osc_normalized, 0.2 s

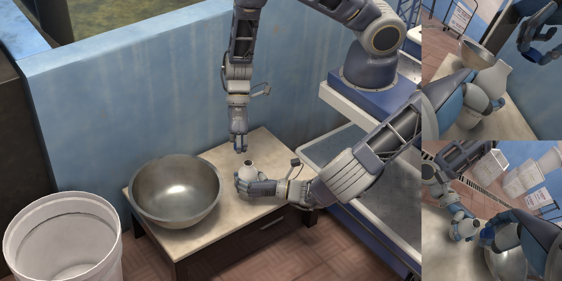R 567 -231 380, 0 0 -100, 58 81 0, 25, tips 13 20 104, 20 56 105, 6 60 105, -8 37 47. L 568 -223 273, 9 -99 -5, -100 -9 -2, 22, tips 14 -19 102, 18 -58 103, 3 -50 105, -10 -56 101. Camera 1274 732 1433, -40 -64 -66, -84 55 -2

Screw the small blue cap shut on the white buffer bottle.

[0.000, 0.140, -0.003, -0.005, 0.001, 0.157, 0.75, 0.000, 0.000, 0.000, 0.000, 0.000, 0.000, 0.000, 0.000, 0.000, 0.000, 0.000, 0.000, 0.000, 0.001, 0.000, 0.000, 0.000, 0.000, 0.82, 0.000, 0.000, 0.000, 0.000, 0.000, 0.000, 0.000, 0.000, 0.000, 0.000, 0.000, 0.000]
